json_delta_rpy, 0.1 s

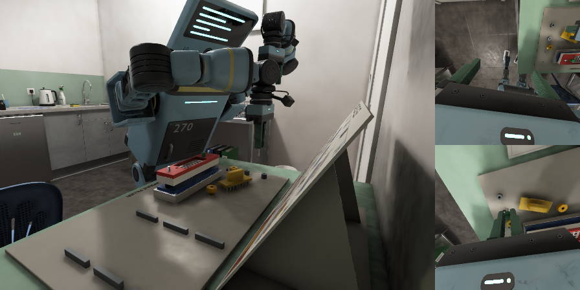R 493 -46 125, 0 0 -100, 26 -97 0, 12. L 370 177 322, 0 0 -100, 0 -100 0, 110. Base. Camera 898 -627 282, -69 69 -23, 70 71 2

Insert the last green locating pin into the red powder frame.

{"right": {"position": {"x": -7.2, "y": -22.8, "z": 5.6}, "grip": 0.00}}
